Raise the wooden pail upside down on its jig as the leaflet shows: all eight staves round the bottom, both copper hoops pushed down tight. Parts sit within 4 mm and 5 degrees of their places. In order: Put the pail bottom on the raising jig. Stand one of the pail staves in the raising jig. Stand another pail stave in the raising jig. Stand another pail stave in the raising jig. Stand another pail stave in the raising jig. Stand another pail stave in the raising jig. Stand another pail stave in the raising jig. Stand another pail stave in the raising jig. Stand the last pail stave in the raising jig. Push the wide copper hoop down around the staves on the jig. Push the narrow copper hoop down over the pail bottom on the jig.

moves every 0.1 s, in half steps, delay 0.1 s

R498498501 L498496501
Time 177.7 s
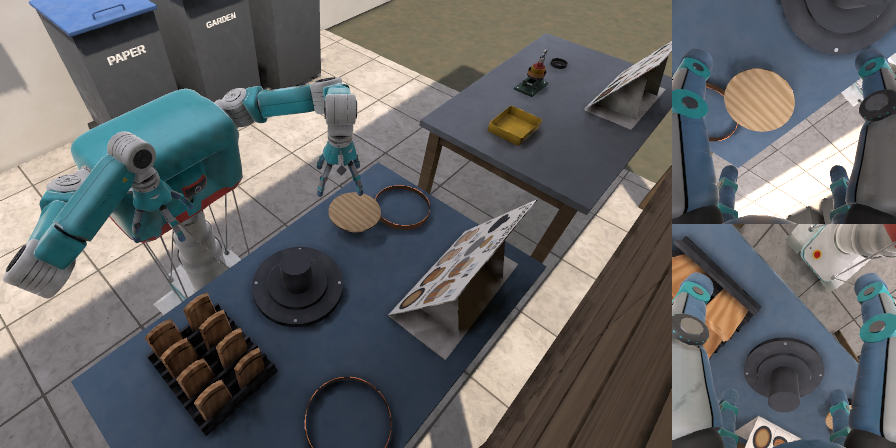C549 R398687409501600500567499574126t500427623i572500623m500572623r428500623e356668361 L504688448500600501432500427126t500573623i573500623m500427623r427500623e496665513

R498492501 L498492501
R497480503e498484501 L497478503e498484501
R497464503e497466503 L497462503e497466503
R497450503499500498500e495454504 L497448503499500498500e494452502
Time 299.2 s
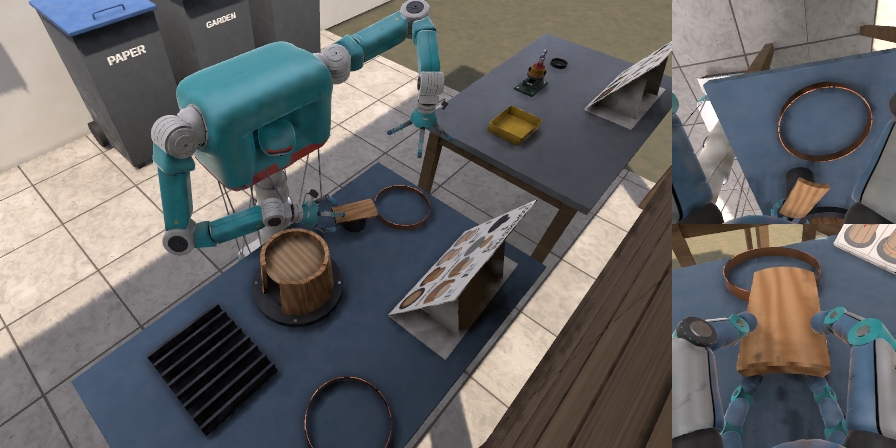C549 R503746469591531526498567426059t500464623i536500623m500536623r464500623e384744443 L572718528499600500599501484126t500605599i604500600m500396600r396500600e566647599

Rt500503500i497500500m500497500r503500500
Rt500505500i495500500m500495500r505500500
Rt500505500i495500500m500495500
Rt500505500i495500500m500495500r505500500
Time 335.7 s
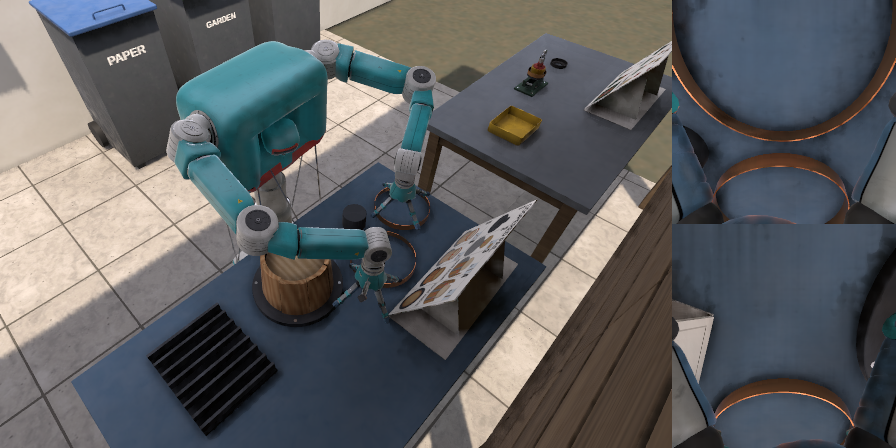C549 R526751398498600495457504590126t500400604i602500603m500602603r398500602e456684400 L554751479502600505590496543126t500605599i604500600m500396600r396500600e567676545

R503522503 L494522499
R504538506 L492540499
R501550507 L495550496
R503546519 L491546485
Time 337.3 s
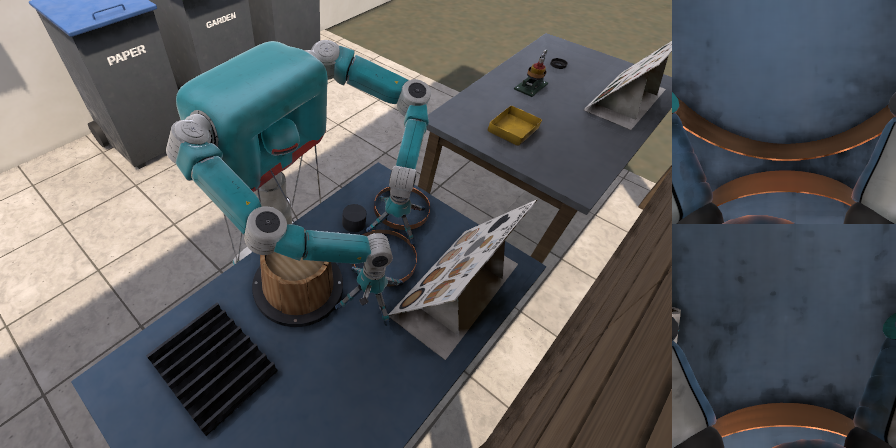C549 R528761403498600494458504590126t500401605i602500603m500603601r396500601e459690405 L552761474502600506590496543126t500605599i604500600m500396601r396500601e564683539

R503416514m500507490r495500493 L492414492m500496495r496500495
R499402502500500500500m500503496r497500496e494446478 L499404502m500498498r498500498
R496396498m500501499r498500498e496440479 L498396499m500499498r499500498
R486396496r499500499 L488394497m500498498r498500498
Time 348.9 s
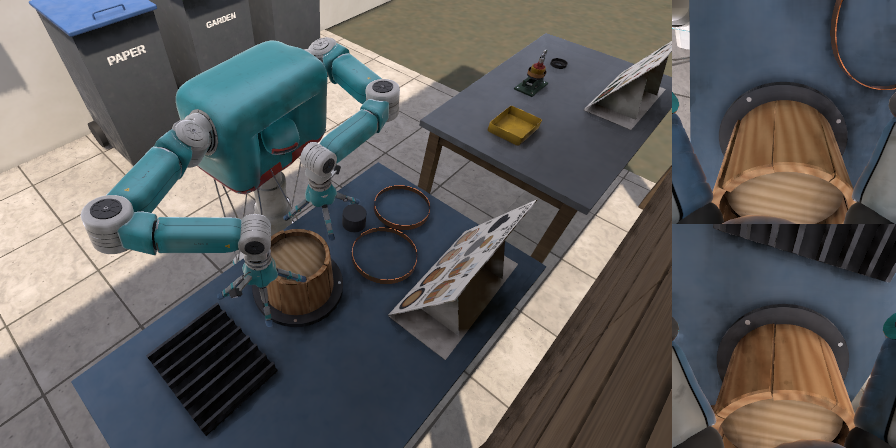C549 R457720382497600496473503596126t500401605i602500603m500604601r397500601e387659383 L492720446503600505596496527126t500605599i604500600m500396600r396500600e534661501

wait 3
R509496504 L515496506
R523496508 L530496515500498500500
R545496513498496499500 L550496526500496500500
R564496519498494499500 L563496536500496500500
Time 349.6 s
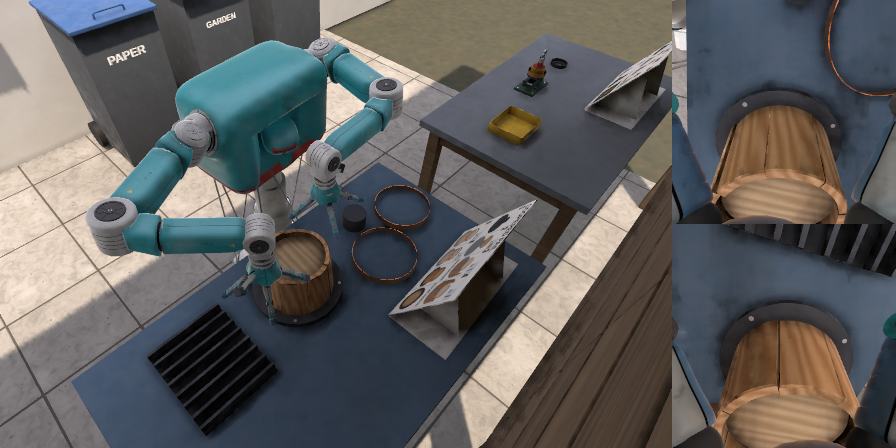C549 R463720383498600496472503596126t500401605i602500603m500604601r397500601e392661382 L498720448503600505596496528126t500605599i604500600m500396600r396500600e539661505

R586494523500494500500 L581496549500494500500
R603494528499492502500 L595494557500492500500
R613496530499492502500e615516502 L604494561500492500500
R613496530498492499500 L603494563500492500500
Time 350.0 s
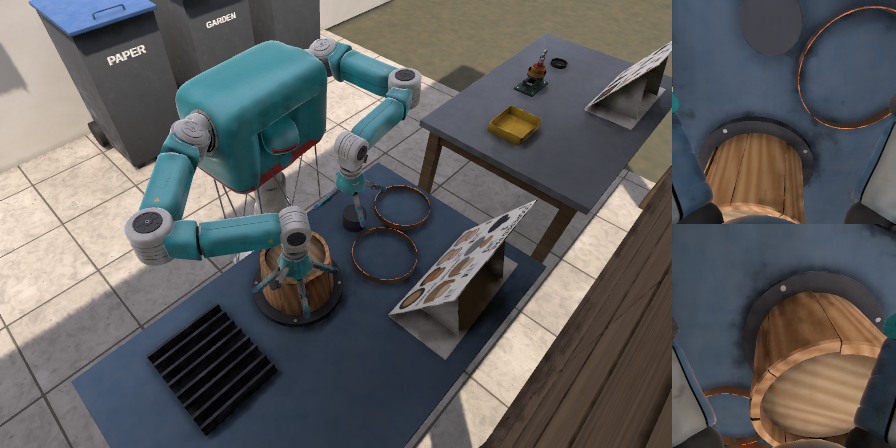C549 R484720389497600496466503594126t500401605i602500603m500604601r397500601e414666381 L518720460502600504594497533126t500605599i604500600m500396600r396500600e554661519

R613494530499492497500 L603496563502492501500
R615498531498492499500 L603498563500492500500
R612516529498492499500 L598516560501492498500
R603532528498492499500 L593532556501492498500
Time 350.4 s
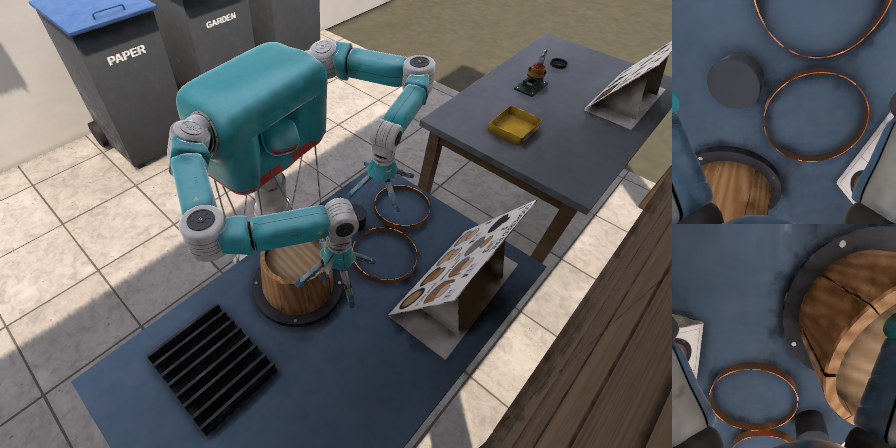C549 R509721395497600495461503592126t500401605i602500603m500604601r397500601e439669387 L540721473502600504592497539126t500605599i604500600m500396600r396500600e565661538

R586554523501494498500 L579554548501494498500
R569572517499494497500 L564572539500494500500
R547588512 L543588527e506540522
R527594508498498499500 L526592516501498498500
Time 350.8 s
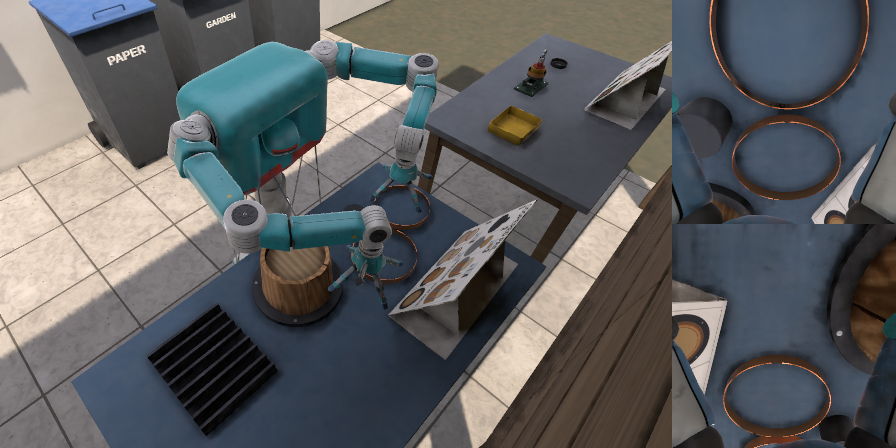C549 R525736399498600495457503590126t500401605i602500603m500604601r397500601e454677397 L555736481501600505590497543126t500605599i604500600m500396600r396500600e569669549

R512586503 L512586507
R504572502 L503572503
R499548502 L499548502
R499530502501498498500 L497528501
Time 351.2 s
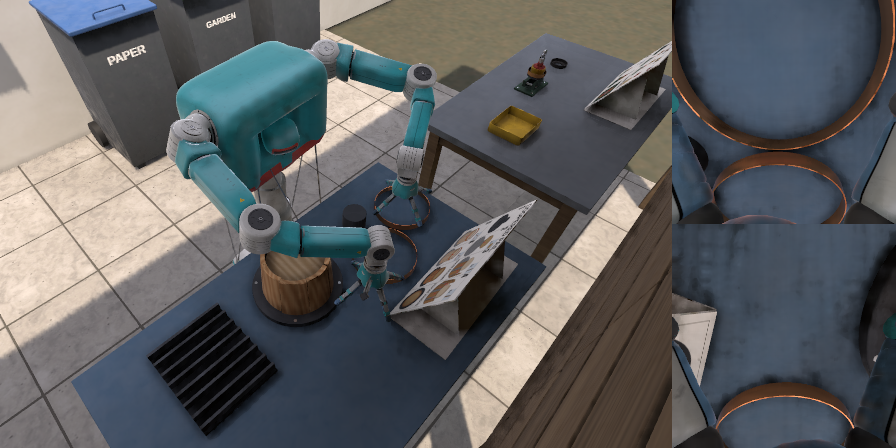C549 R527752399498600495457504590126t500401605i602500603m500604601r397500601e457685402 L556752482502600505590496543126t500605599i604500600m500396600r396500600e568677548

R497512501 L497512501
hold
hold
L499496502
hold
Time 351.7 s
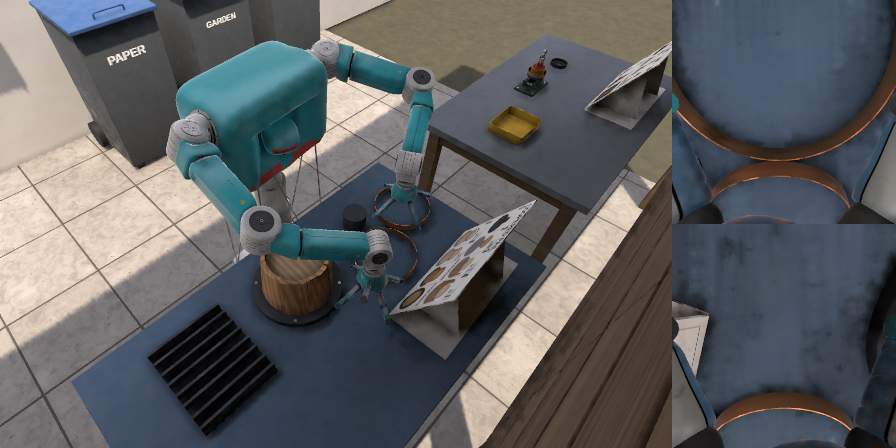C549 R527754399498600495456503590126t500401605i602500603m500604601r397500601e457687402 L556754482502600505590496543126t500605599i604500600m500396600r396500600e568678548

hold
hold
hold
hold
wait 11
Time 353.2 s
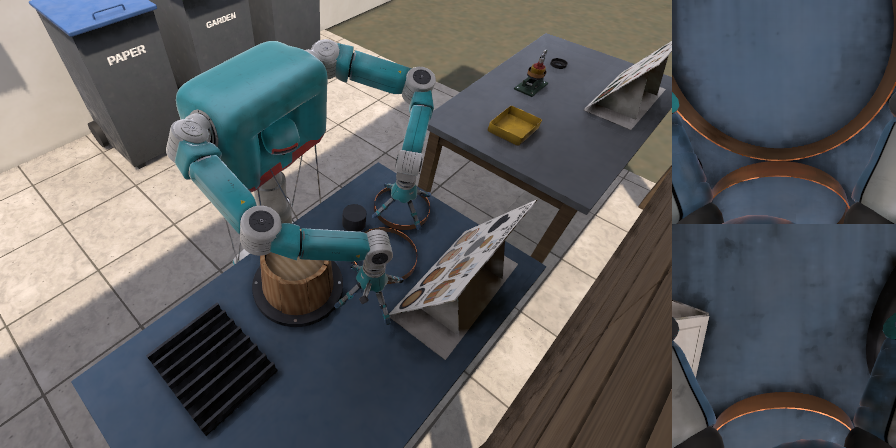C549 R527754399498600495456503590126t500401605i602500603m500604601r397500601e457686402 L556754482502600505590496543126t500605599i604500600m500396600r396500600e568678548

hold
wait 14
R499506502 L493512501
R501518503 L489528500
R500532504 L489540500
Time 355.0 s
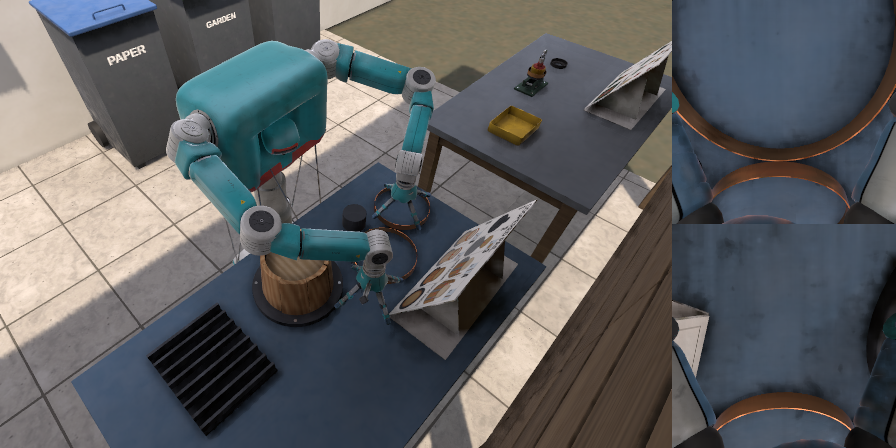C549 R527756399498600495456503590126t500401605i602500603m500604601r397500601e458688403 L555756482502600505590496543126t500605599i604500600m500396600r396500600e567680547

R500538511 L492542494
R503530523 L487530470
R509516534 L480518452
R507506525 L486506463
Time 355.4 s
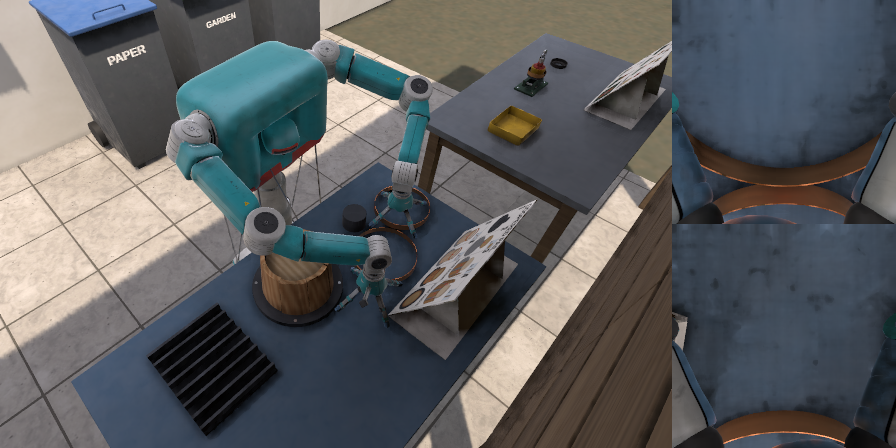C549 R528763404498600495457503590126t500401605i602500603m500604601r397500601e460691407 L552765476502600505590496543126t500605599i604500600m500396600r396500600e564685541

hold
Rr498500497
R503500512500498500500 Lm500498498r498500497
Rm500502497r497500496
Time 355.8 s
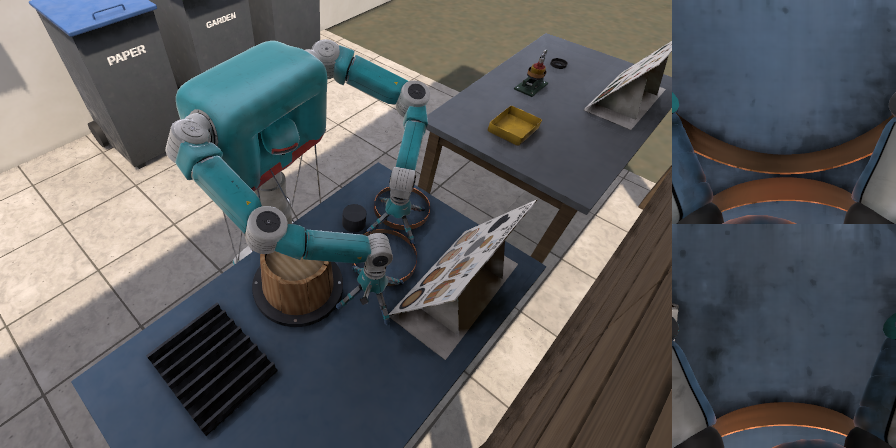C549 R528763403498600495458504590126t500401605i602500603m500604601r397500601e460692407 L552765475502600504590496543126t500605599i604500600m500396601r396500601e563686540

Lm500498497
Rm500503496r496500495 L496498494r497500496
Lm500498497
Rr496500494 Lm500498497
Rm500504495 Lr496500495
Rr496500494
Rm500504495 Lm500497496
Rm500504494r495500493 Lr496500494
hold
Rm500505493r495500492 Lr496500494
hold
Rr494500492 Lr496500494
Lr495500493
Rm500505493r494500492 Lm500497495
Rr494500491
hold
Rr493500490 Lr495500493
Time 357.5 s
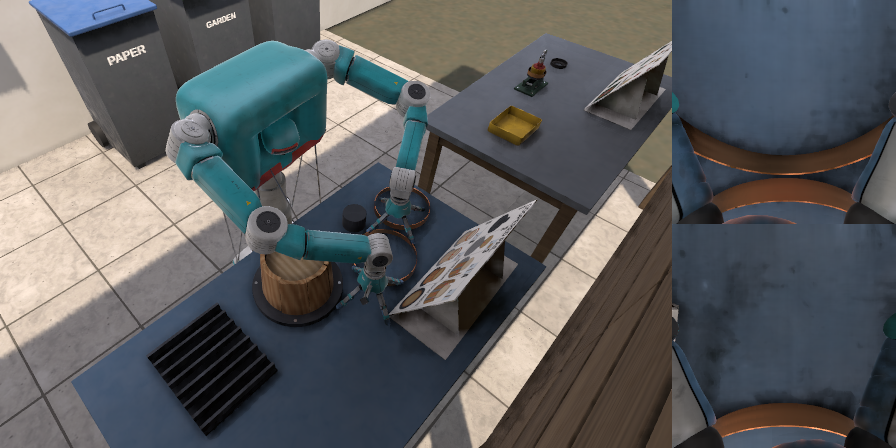C549 R528763403498600495458504590126t500401605i602500603m500604600r396500600e460692407 L552765476502600505590496543126t500605599i604500600m500395599r395500600e563686540

Rm500505492
hold
Rr494500490 Lr495500492
Rm500505492 Lm500496495
Rm500505492
Rm500505492r494500490 Lr495500492
Rm500505492r493500490
Rm500505491r493500489 Lm500496493r495500492
Rr493500489 Lr495500491
Rr493500489 Lm500495493
Rm500506491r493500489
Rr493500489
Lr494500491
Rr493500488
Rm500506490r493500488
Rm500506490r493500488 Lm500495493
Rm500506490r493500488
Rm500506490r493500488 Lm500495492r494500490
R503490514m500506490r493500488 L495488491m500495492r494500490
R504480517r493500487 L495478491m500495492r494500490
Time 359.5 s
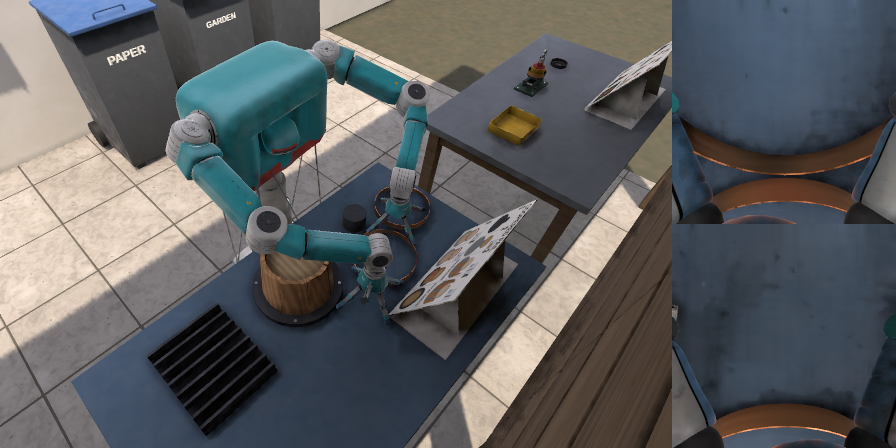C549 R528763403498600495458504591126t500401605i602500602m500605599r395500600e460692407 L552765476502600505590496543126t500605599i604500600m500395599r395500599e563686540

R504472515m500506489r493500487 L496468489m500495492r494500490
R504466517m500506489r493500487e503480493 L493464490m500495492r494500490
R504468517r492500487 L493466490m500495492r494500490
R506474516m500506489r492500487 L495472491m500495492r494500490
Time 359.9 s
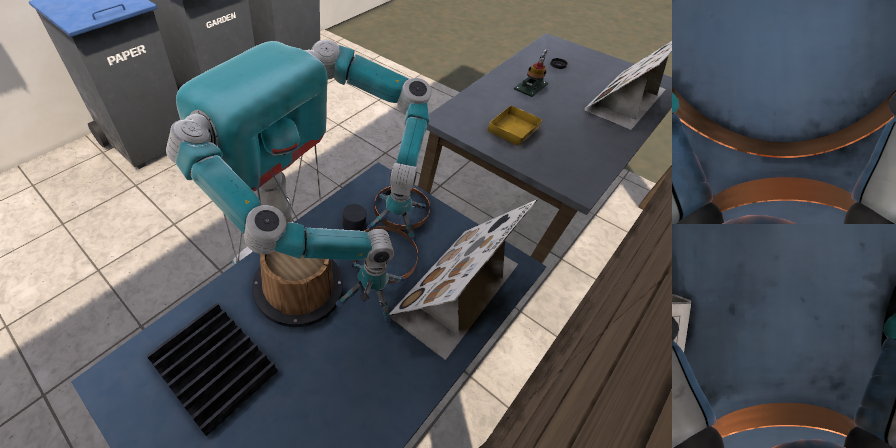C549 R528758403498600494458504591126t500401605i602500602m500605599r395500600e459688405 L552760475502600505590496543126t500605599i604500600m500395599r395500599e564683540

R506482516m500507489r492500487 L495480491m500495491r494500489
Rr492500486 Lm500495491
Rm500507488r492500486
Rm500507488r492500486
Rm500507488r492500486 Lm500495491r493500489
Rm500507488r492500486 Lm500495491r493500489
Rm500507488r492500486 Lm500494491
Rm500507488r492500486 Lm500494490
Rm500507487r492500485 Lm500494490r493500488
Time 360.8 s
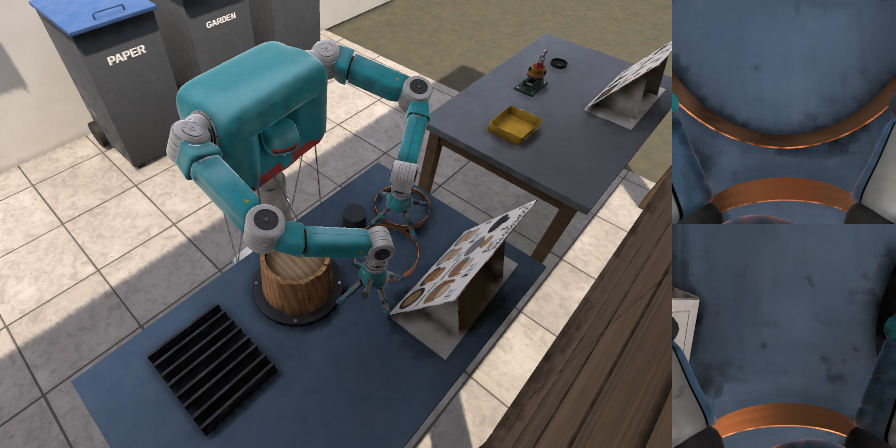C549 R528757403498600494458504590126t500401605i602500602m500605599r395500599e459687404 L552758475502600506590496543126t500605599i604500600m500395599r395500599e565682541

Rm500507488r492500485 Lm500494490r493500488
Rm500507487r492500485 Lm500494490r493500488
Rm500507487r492500485 Lm500494490r493500488
Rm500507487r492500485 Lm500494490r493500488
Rm500507487r492500485 Lm500494490r493500488
Rm500507487r492500485 Lm500494490r493500488
Rm500507487r492500485 Lm500494489r493500487
Rm500507486r492500485 Lm500494489r493500487
Rm500507486r492500485 Lm500494489r493500487
Rm500507486r492500485 Lm500494489r493500487
Rm500507487r492500486 Lm500494489r493500487
Rm500507487r492500486 Lm500494489r493500487
Rm500507487r492500486 Lm500494489r493500487
R504492517m500507487r492500486 Lm500494489r493500487
R504482517m500507487r492500486 L493482490m500494488r493500486
R504468517m500507487r492500486 L493466490m500494488r493500486
R505448518m500507487r492500486 L493444490m500494488r493500486
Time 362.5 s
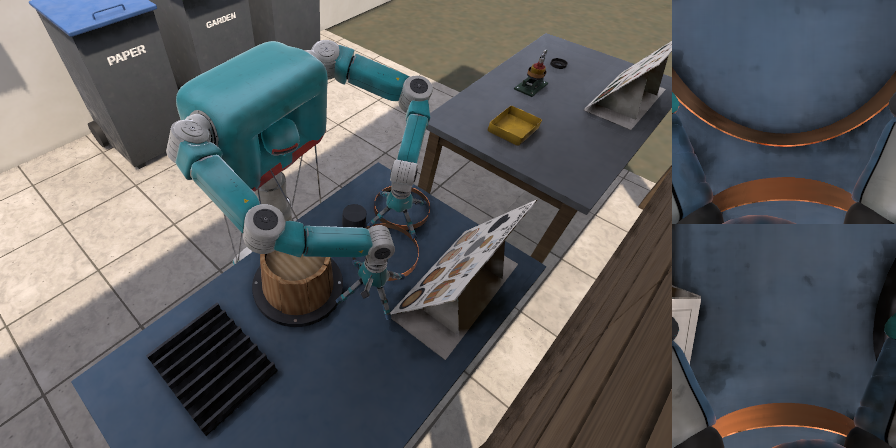C549 R528754403498600494458504590126t500401605i603500602m500605599r395500599e459686403 L552756475502600506590496543126t500605599i604500600m500395599r395500599e565681541

R506428516m500507487r492500486 L493424490m500493488r492500486
R504410515m500507487r492500486 L493408490m500493488r492500486
R502398516m500507487r492500486 L491396490m500493488r493500486
R488398512503500499500t500494494m500507487r492500485 L480396485m500493488r493500486
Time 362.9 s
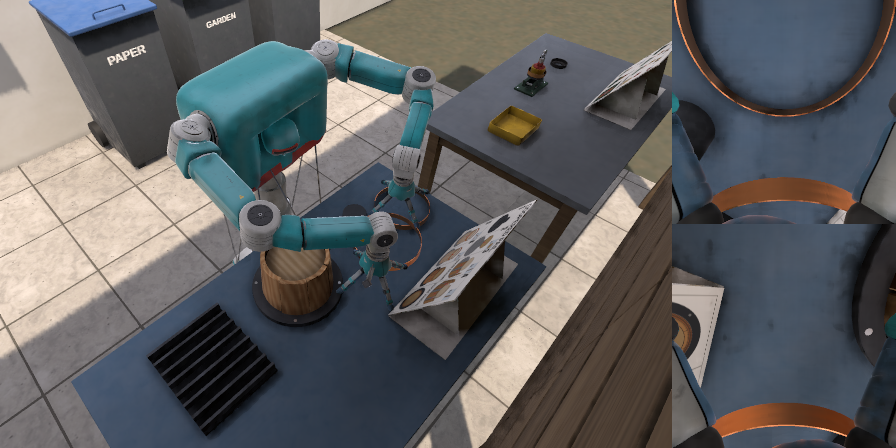C549 R528737403498600494457505590126t500401605i603500602m500605599r395500599e458678400 L552739475502600505590496543126t500605599i604500600m500395599r395500599e567671542

R469406506503502499500m500507487r492500486e472450470 L462404477499502502500m500493488r493500486e494446478
R445424496503504499500m500507487r492500486e450456459 L440422467499504502500m500493488r493500486
R424442489503504499500m500507487r492500486 L423440457498506499500m500493488r493500486
R409460484503506499500m500507487r492500486 L412460452500508500500m500493488r493500486
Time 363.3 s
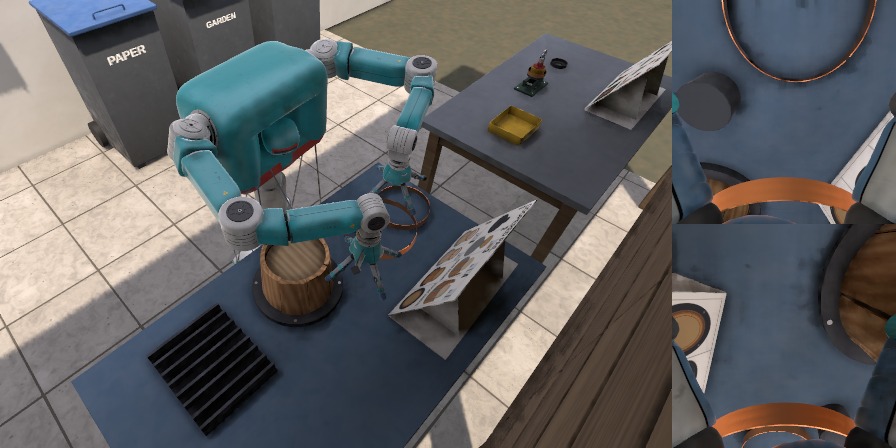C549 R516722399498600494460504591126t500396600i603500602m500605600r395500599e446669391 L542724471502600505591496541126t500605599i604500600m500395599r395500599e565663536

R402472483503506499500m500507487r492500486 L406472450499508502500m500493488r493500486
R401484483502506501500m500507487r492500486 L404482449499508502500m500493488r493500486
R401488483503506499500m500507487r492500486 L404488449498508499500m500493488r493500486
R401492483503508499500m500507487r492500486 L402494448498508499500m500493488r493500486
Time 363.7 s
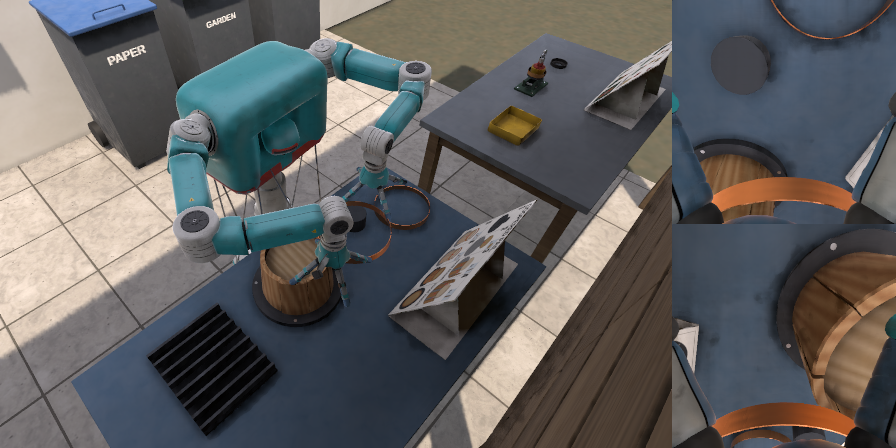C549 R494719392498600494465504593126t500396600i603500602m500605600r395500600e424667382 L524721462502600505593496536126t500605599i604500600m500395599r395500599e557661523

R399496482503508499500m500507487r492500486 L402496448497508501500m500493488r493500486
R399498482503506499500m500507487r492500486 L401496448499508502500m500493488r493500486
R403496482502506501500m500507487r492500486 L402494448499508502500m500493488r493500486
R411496485502506501500m500507487r492500486 L410496452497506501500m500493488r493500486
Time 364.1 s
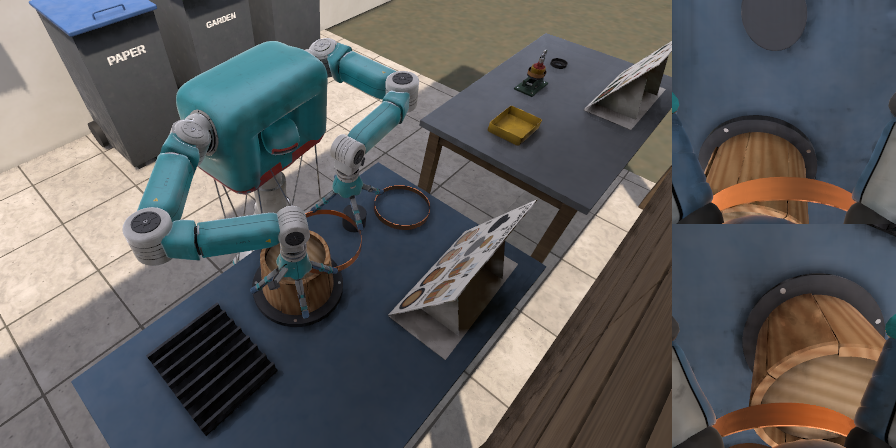C549 R471720385497600495470504595126t500396600i603500602m500604600r395500600e401664380 L505721453502600506595496530126t500605599i604500600m500395599r395500599e545662509

R422496490501506498500m500507487r492500486 L420496458497506501500m500493488r493500486
R444496497m500507486r492500485 L438496466m500493488r493500486
R464496502503502499500m500507486r492500485 L455494474500504500500m500493488r493500487
R485496509m500507486r492500485 L473494482m500493488r493500487
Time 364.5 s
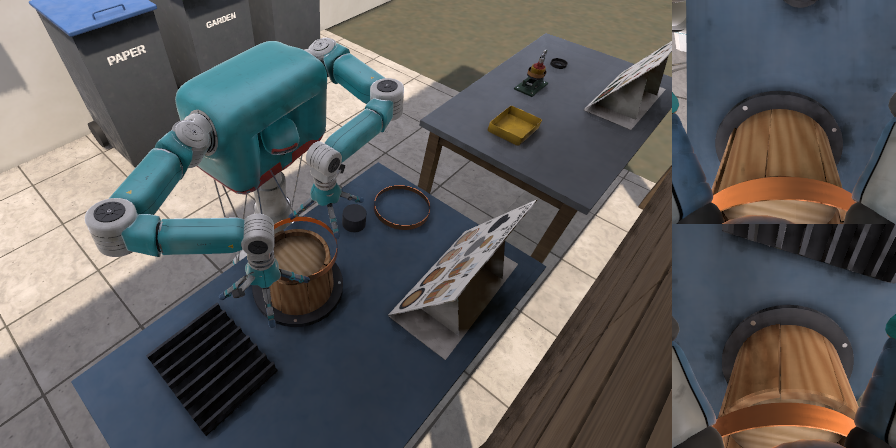C549 R457720380497600495473504596126t500396600i603500602m500604600r395500600e387660383 L494722447503600505596496527126t500605599i604500600m500395599r395500599e536662502

R501494513m500507486r492500485 Lm500494488r493500486
Rm500507486r492500485 L490494493497500501500m500494488r493500487
Rm500507486r492500485 Lm500494488r493500487
Rm500507487r492500486 Lm500494488r493500487
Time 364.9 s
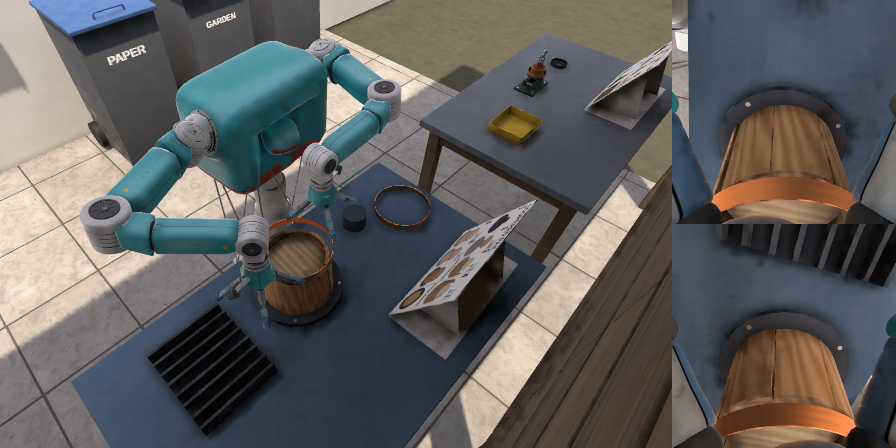C549 R456720380497600495473504596126t500395600i603500601m500604600r395500600e386660383 L493722447503600505596496527126t500605599i604500600m500395599r395500599e535662502

Rm500507487r492500486 Lm500494488r493500487
R505504513m500507487r492500486 L489502491m500494488r493500487
R502516510m500507487r492500486 L487512490m500494488r493500487
R500526509m500507487r492500486 L487524490m500494488r493500487
R503532512m500507487r492500486e510506498 L491532492m500494488r493500487
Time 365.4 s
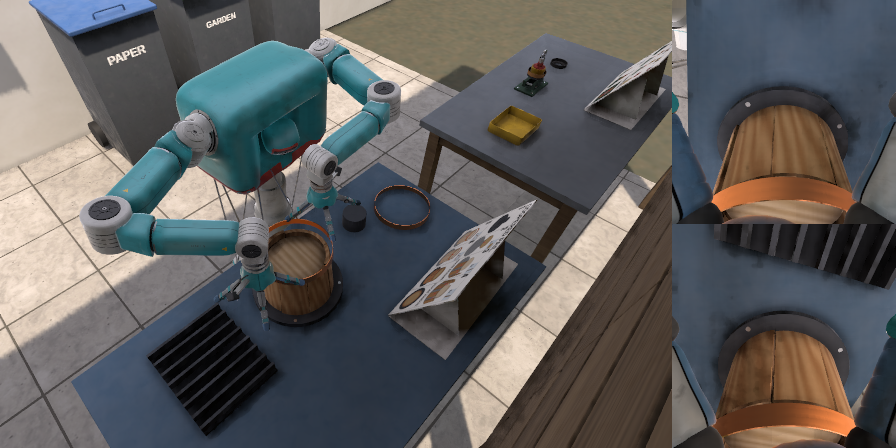C549 R456724379497600495473504596126t500395599i603500601m500604600r395500600e386661383 L492725446502600505596496527126t500605599i604500600m500395599r395500599e535664501

R505546513m500507487r492500486e511518496 L494544493m500494488r493500487
R507556514m500507487r492500486e513526495 L494554493m500494488r493500487
R505562513m500507487r492500486 L494560493m500494488r493500487
R505562513m500507487r492500486 L492562494m500494488r493500487
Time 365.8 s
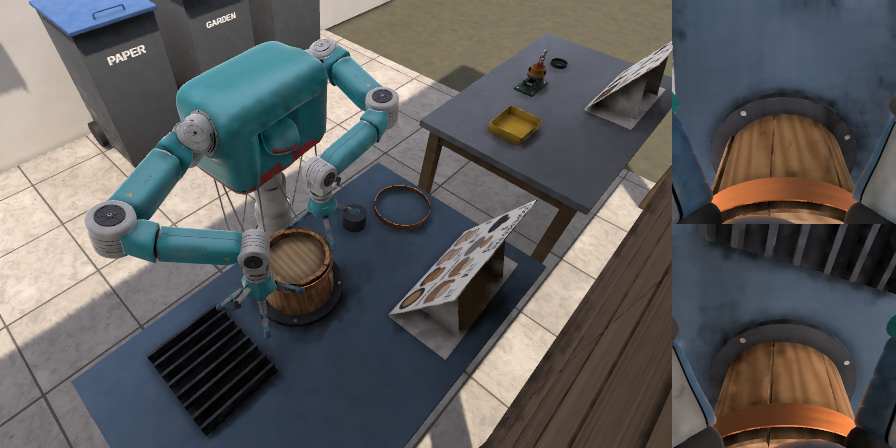C549 R456734379497600495474504596126t500395599i603500601m500604600r395500600e387665382 L492735446502600505596496527126t500605599i604500600m500395599r395500599e534671501

R504552515m500507487r492500486 L493552495m500494488r493500487
R504540515m500507487r492500486 L494538493m500494488r493500487
R505532513m500507487r492500486 L494530493m500494488r493500487
R505530513m500507487r492500486 L494528493m500494488r493500487
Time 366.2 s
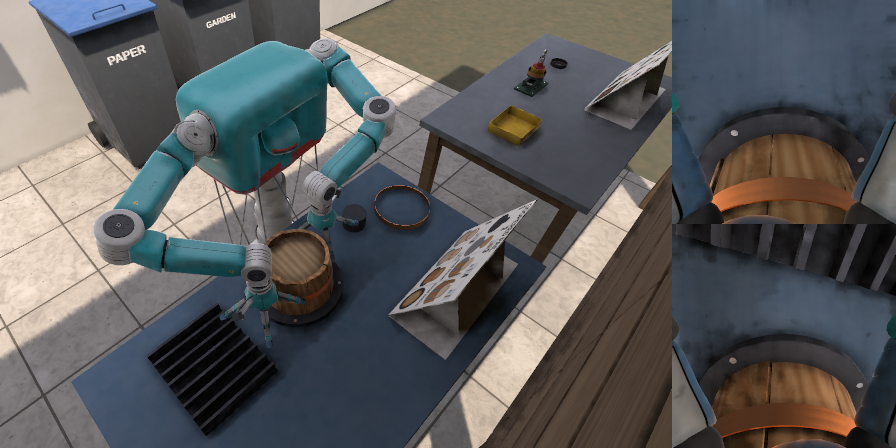C549 R456745379497600495474504597126t500395599i603500601m500604600r395500600e389670382 L492747446502600505596496526126t500605599i604500600m500395599r395500599e532677501

R505526513m500507487r492500486 L494524493m500494488r493500487
R505524513m500507487r493500486 L493522495m500494488r493500487
R505522513m500507487r493500486 L492520494m500494488r493500487
R505518513m500507487r493500486 L492518492m500494488r493500487
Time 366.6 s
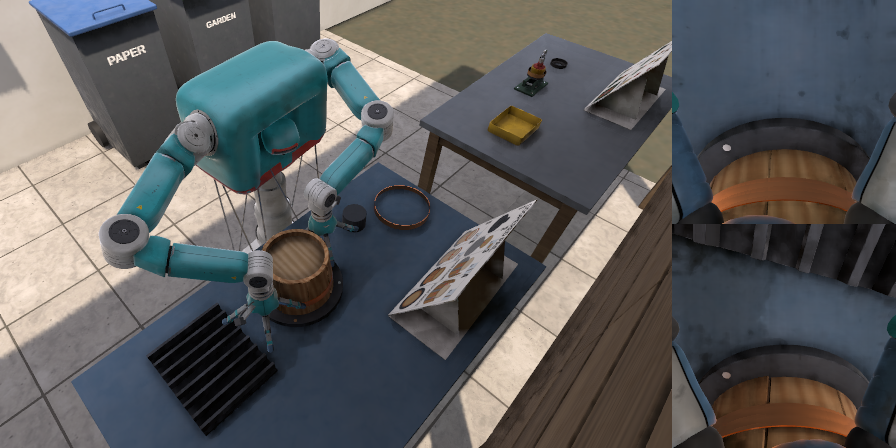C549 R456751379497600495474504597126t500395599i603500601m500604600r395500599e390673382 L492753446502600505596496526126t500605599i604500600m500395599r395500599e531680501

R505516513m500507487r493500486 L494516493m500494488r493500487
R505516513m500507487r493500486 L494514493m500494488r493500487
R505510513m500507487r493500486 L494508493m500494488r493500487
R505508513m500507488r493500487 L494506493m500494489r493500488
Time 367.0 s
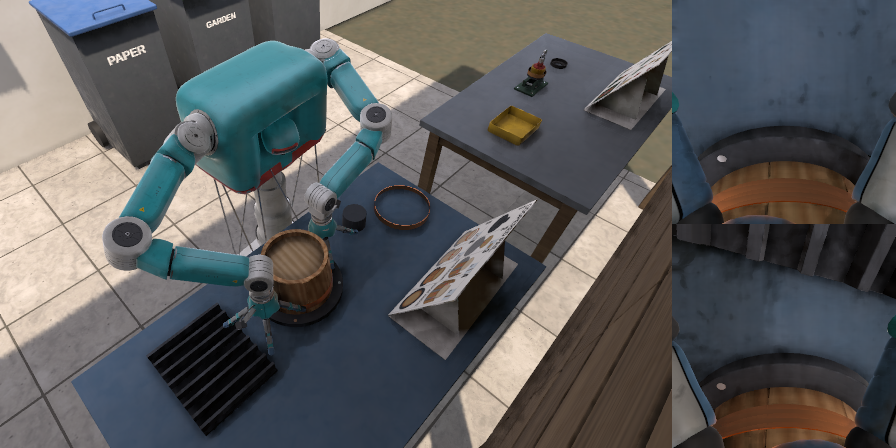C549 R456754379498600496474504597126t500395599i604500601m500605599r395500599e390675382 L492756446502600503596497527126t500605599i604500600m500395599r395500599e531682501

Rm500507488r493500487 Lm500494489r493500488
Rm500507488r493500487 Lm500494489r493500488
Rm500507488r493500487 Lm500494489r493500488
Rm500506488r493500487 Lm500494489r494500488
R505506513m500506488r493500487 L494504493m500494489r494500488
R505508513m500506488r493500487 L494506493m500494489r494500488
R505508513m500506488r493500487 L494506493m500494489r494500488
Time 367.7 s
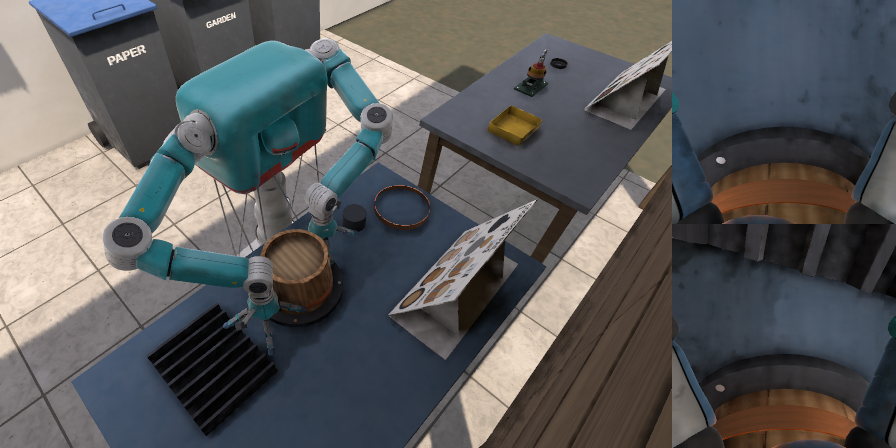C549 R456755379499600497474503597126t500395599i604500601m500605599r395500599e390675382 L492757446501600502596498527126t500605599i604500600m500395599r395500599e532682501

Rm500506488r493500487 Lm500494489r494500488
Rm500506488r493500487 Lm500494489r494500488
Rm500506488r493500487 Lm500495489r494500488
Rm500506488r493500487 Lm500495489r494500488
R501498507m500506488r493500487 L497498501m500495489r494500488
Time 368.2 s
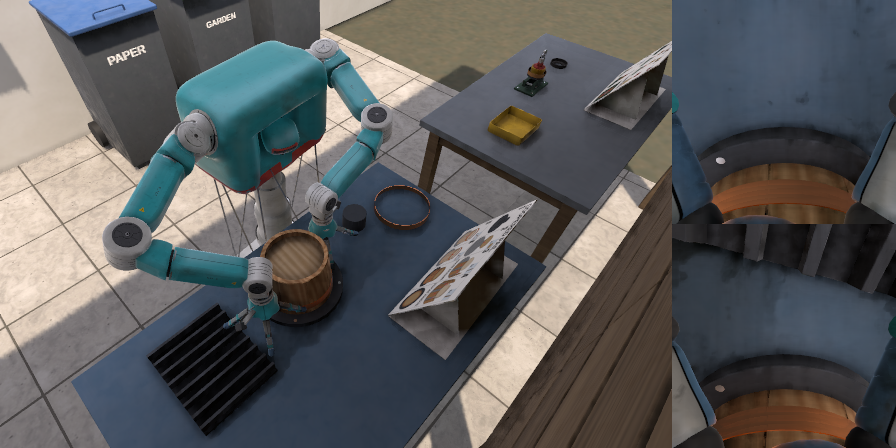C549 R456755379499600497474502597126t500395599i604500600m500605599r395500599e390675382 L492757446501600502596499527126t500605599i604500600m500395599r395500599e532682502

R496490498m500506488r493500487 L502488510m500495489r494500488
R490478487m500506488r493500487 L507478518m500495489r494500488
R487468481m500506488r493500487 L511468525m500495489r494500488
R489464484m500502497r497500495 L508464517m500498497r498500497
